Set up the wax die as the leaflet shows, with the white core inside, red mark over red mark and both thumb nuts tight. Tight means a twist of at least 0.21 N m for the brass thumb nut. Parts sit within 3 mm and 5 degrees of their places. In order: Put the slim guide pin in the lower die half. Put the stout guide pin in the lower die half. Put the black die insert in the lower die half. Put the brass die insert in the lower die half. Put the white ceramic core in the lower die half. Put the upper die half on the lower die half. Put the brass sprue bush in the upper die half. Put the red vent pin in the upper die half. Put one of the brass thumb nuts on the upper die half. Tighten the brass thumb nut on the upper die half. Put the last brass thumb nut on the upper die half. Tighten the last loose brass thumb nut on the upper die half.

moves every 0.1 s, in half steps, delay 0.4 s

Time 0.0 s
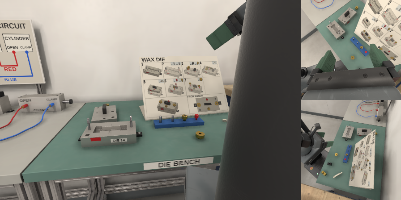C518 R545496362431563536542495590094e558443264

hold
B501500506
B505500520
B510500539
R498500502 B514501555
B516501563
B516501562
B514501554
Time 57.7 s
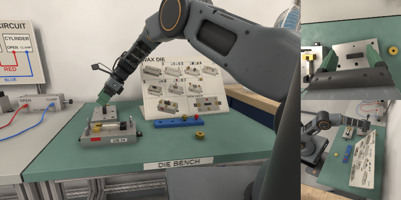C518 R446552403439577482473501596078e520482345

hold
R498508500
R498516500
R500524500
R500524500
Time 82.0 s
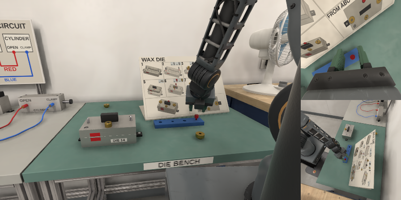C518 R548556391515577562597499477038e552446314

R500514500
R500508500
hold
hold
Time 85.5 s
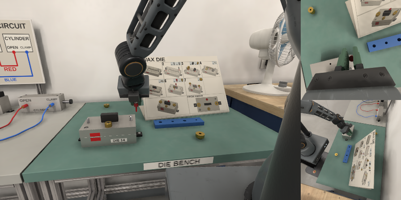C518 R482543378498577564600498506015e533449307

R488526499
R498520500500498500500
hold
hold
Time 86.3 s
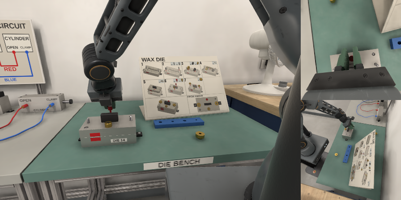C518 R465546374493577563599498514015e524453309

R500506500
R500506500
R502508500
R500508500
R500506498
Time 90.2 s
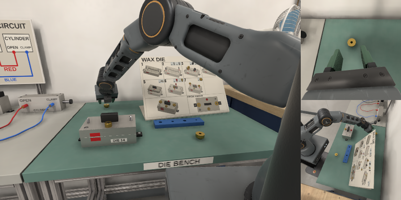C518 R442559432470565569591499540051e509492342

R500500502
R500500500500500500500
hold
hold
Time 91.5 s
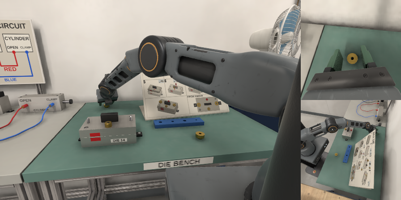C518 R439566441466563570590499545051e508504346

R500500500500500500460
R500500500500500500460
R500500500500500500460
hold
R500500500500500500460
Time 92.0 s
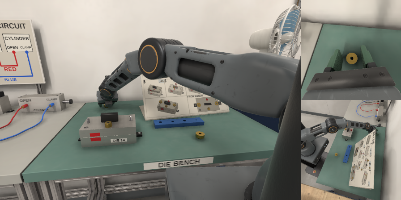C518 R439567441466563570590499545051e508504346

R500500500500500500460
hold
hold
hold
hold
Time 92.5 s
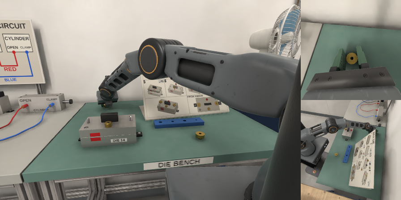C518 R439567441466563570590499545029e508504346

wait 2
R502474498
R506450493498500500500
R516448473493506496500
R532470450489510493500
R545480428488514491500
R554482416486518491500
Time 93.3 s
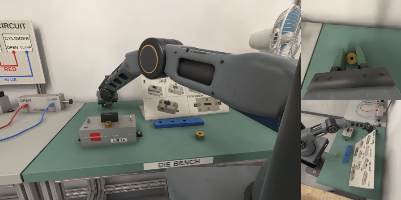C518 R439566441466563570590499545028e508503346

R558482408488520491500
R558482406492520490500
R560482407495518493500
R558482408499518494500
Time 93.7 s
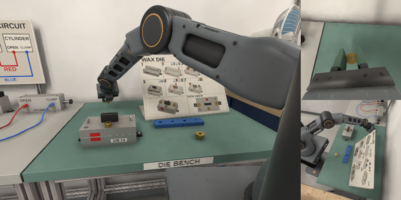C518 R445558431473569567592498539028e510487340

R557482410501516496500
R557480410503514497500
R557480410506512499500
R555480410508510502500
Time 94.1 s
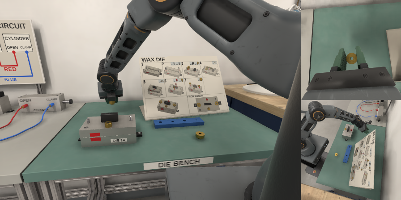C518 R457553412486573566596495527028e515470329

R555480410509506504500
R555480412511504507500
R550482417510502508500
R543486428510500508500
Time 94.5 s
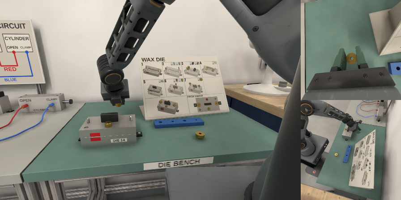C518 R470548391494571570598493516028e524455314

R529500451507500506500
R514512476503500503500
R504512493
hold
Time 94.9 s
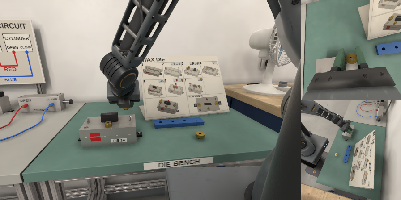C518 R480544373492565576599497514028e534447303

hold
hold
R500504500
R500508500
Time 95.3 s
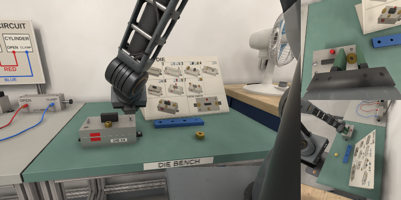C518 R483545368491563577599498514028e534447302

R500510500
R500508500
R500508500
R500508500
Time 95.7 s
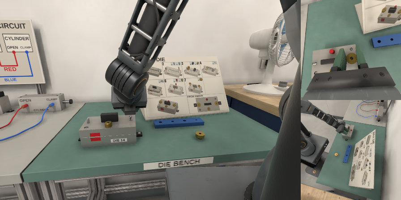C518 R483546368490563577599498514028e533447303

R500506500
R500504500
hold
hold
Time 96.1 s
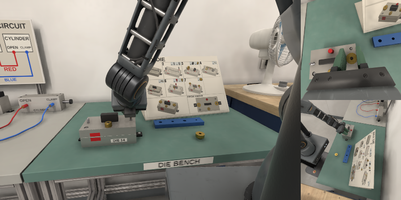C518 R483548368490563577599498514028e532448304

hold
R500502500
R500506500
R500508500
R500508500500500500514
R500504500500500500510
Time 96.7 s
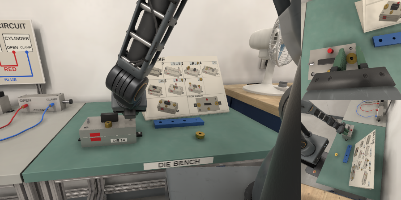C518 R483549368490563577599498514028e531448304

hold
hold
hold
hold
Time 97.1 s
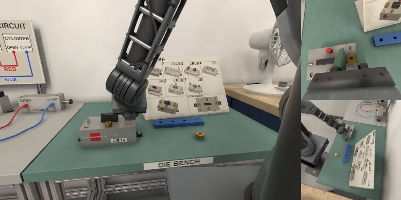C518 R483550368490563577599498514028e530449305

hold
hold
R500490500
R502480498
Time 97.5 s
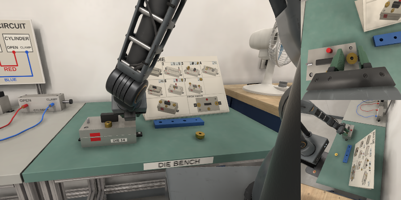C518 R483550368491563577599498514038e530449305

R502478498496498501500
R500484498488496499500
R500492500479494495500
R500498498469492493500
R499502496464490494500
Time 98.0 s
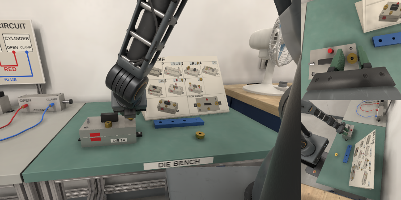C518 R483547368490564576599499514038e533448303

R499500496462490494500
R499500496463488492500
R499500496463488492500
R501502494463488490500
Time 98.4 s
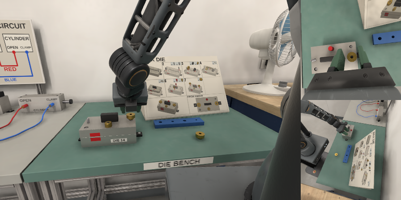C518 R483546367489576564598498519038e537446302

R501500494463488490500
R501500494463488490500
R502500492464490488500
R502500492464490488500
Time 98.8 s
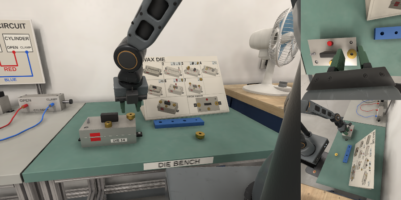C518 R483546366490591541596499526038e539446304

R501500494468490489500
R501504496477492491500
R500510498487496495500
R500510498
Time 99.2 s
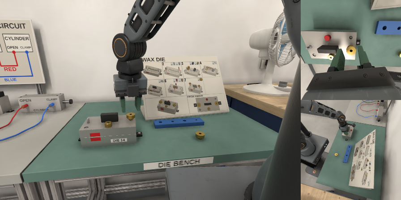C518 R484546365497599512594499535038e536448310

R500504500498500500500
hold
hold
R502508500500502500500
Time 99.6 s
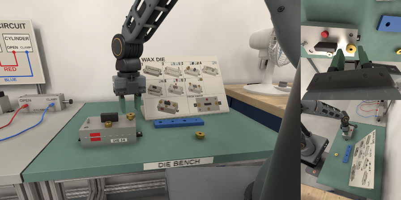C518 R484548364500600500592500538038e534450313

R500516500500506500500
R500522500
R500524500
R500520500
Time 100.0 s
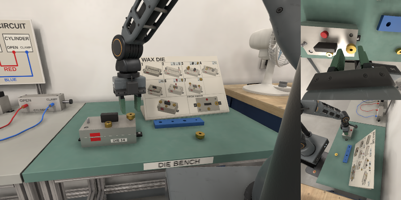C518 R484548364500600500593500538038e533451314

R500514500
R500508500
hold
hold
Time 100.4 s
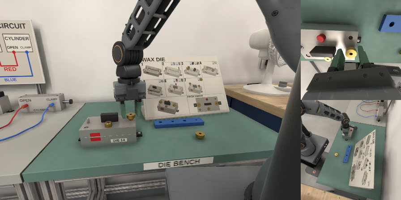C518 R484553364501600499593500536038e531452316

R500500500500500500462
hold
hold
hold
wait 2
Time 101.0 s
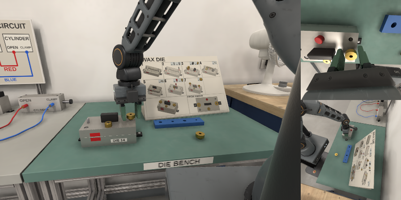C518 R484554364501600500593500536038e531452316

hold
hold
R500498500500544500500
R500498500500590500500
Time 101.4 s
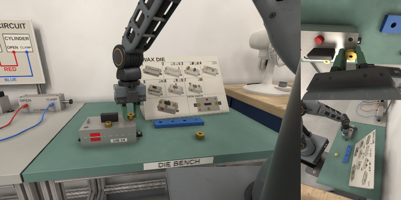C518 R484554364501600500593500536028e531452316

R500500500500610500500
R500500500500610500500
R500498500500610500500
R500498500500610500500
R500498500500610500500
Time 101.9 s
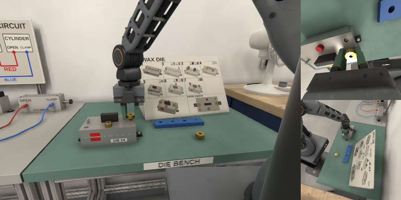C518 R484554364501600500600499495028e531452316

R500498500500612500500
R500498500500612500500
R500498500500612500500
R500498500500610502500
